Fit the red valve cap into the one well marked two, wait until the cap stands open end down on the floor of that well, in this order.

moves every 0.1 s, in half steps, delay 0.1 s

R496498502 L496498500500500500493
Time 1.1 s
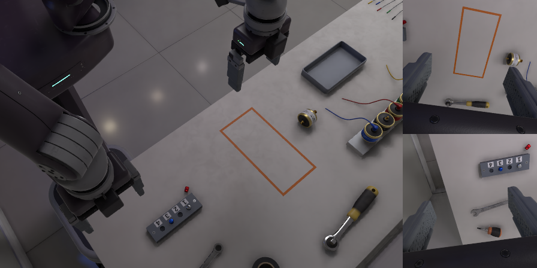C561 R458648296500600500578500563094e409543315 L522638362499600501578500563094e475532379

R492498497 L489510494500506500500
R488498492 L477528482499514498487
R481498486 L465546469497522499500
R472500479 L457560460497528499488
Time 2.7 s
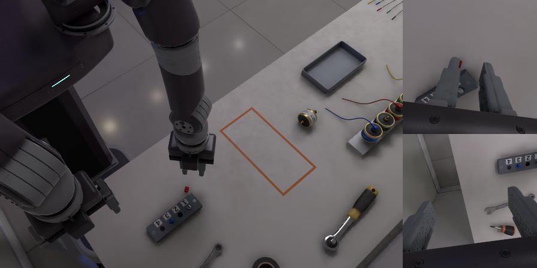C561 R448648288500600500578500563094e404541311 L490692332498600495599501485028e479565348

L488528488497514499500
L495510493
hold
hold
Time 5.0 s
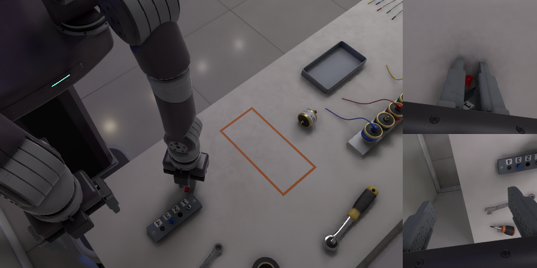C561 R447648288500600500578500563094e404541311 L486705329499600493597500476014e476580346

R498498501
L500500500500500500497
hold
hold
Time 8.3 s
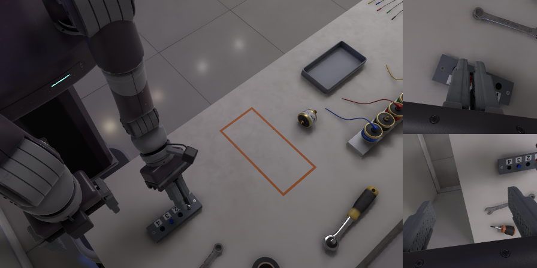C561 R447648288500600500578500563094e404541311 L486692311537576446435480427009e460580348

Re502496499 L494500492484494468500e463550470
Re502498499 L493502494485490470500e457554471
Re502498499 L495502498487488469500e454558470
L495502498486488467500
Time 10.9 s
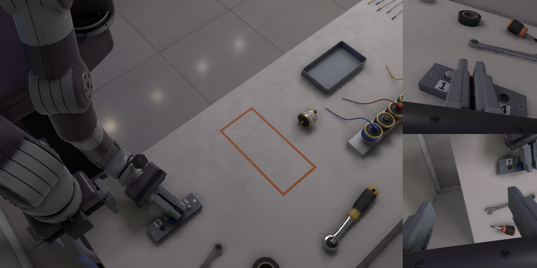C561 R447648288500600500578500563094e404541311 L484697307578526443441500419009e438614338

hold
hold
L499498503500500500506
hold
hold
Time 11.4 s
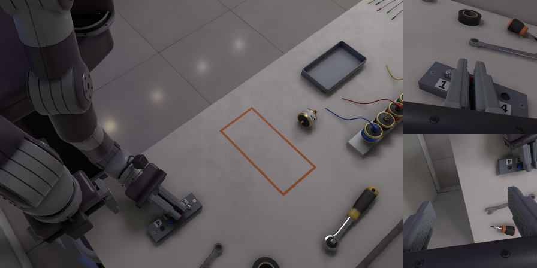C561 R447648288500600500578500563094e404541311 L484698308578526443441500419016e438614338

hold
L498492501
L496482502
L493466505
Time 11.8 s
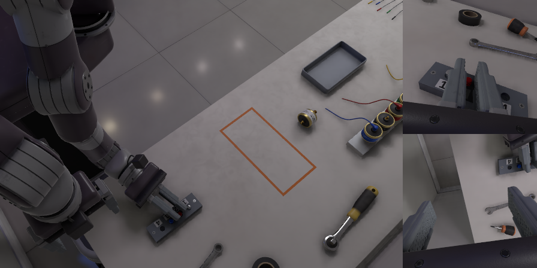C561 R447648288500600500578500563094e404541311 L484697308578526443441500419015e438614338

L489448509
L484438513500500500505
L482432514
L485440511499500498525
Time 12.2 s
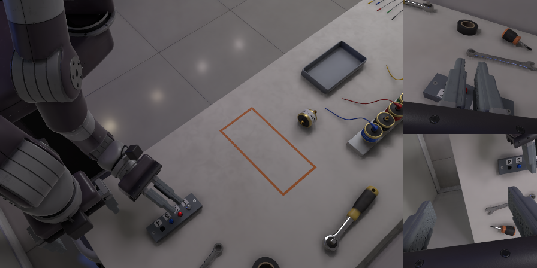C561 R447648288500600500578500563094e404541311 L482687309578527443441500419020e436603338

L491456508
L493474505
hold
hold
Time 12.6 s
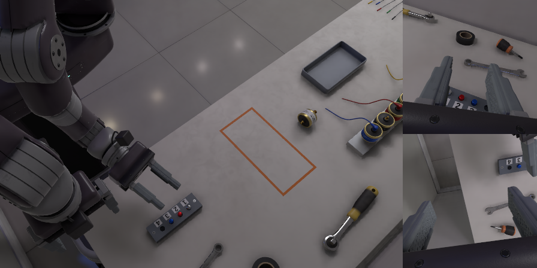C561 R447648288500600500578500563094e404541311 L479678311578526443441500419045e433594339

hold
hold
hold
hold
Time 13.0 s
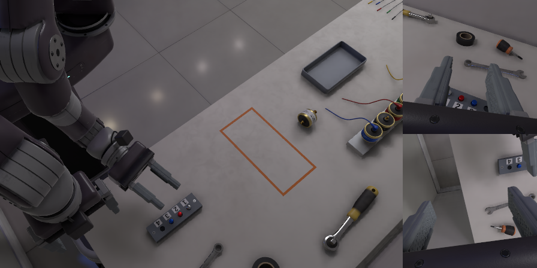C561 R447648288500600500578500563094e404541311 L479677311578526443441500419045e433594339

hold
hold
hold
hold
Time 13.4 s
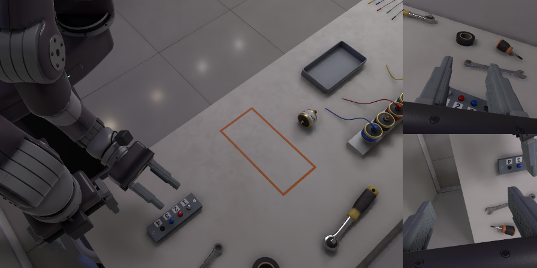C561 R447648288500600500578500563094e404541311 L479677311578526443441500419045e433594339

done
